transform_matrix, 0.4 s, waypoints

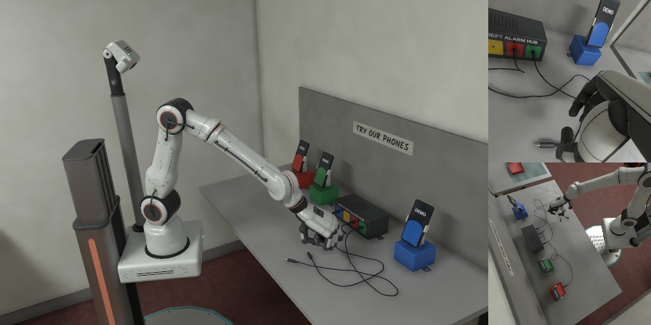R 615 -137 858, -4 15 -99, 96 -27 -8, 10, tips 25 44 155, 25 90 156, 9 62 105, -14 57 94, -30 55 84. Base. Camera 348 -1333 1697, 2 92 -38, 100 -5 -7
matrix: 0.275 0.961 -0.035 0.615 0.952 -0.267 0.152 -0.137 0.137 -0.076 -0.988 0.858; gripper: 0.010; thumb: 0.025 0.044 0.155; index: 0.025 0.090 0.156; middle: 0.009 0.062 0.105; ring: -0.014 0.057 0.094; little: -0.030 0.055 0.084
base: 0.000 0.000 0.000

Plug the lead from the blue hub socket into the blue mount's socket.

matrix: 0.050 0.999 -0.018 0.585 0.989 -0.047 0.141 -0.138 0.139 -0.025 -0.990 0.821; thumb: 0.024 0.044 0.154; ring: -0.014 0.057 0.093; little: -0.030 0.056 0.084
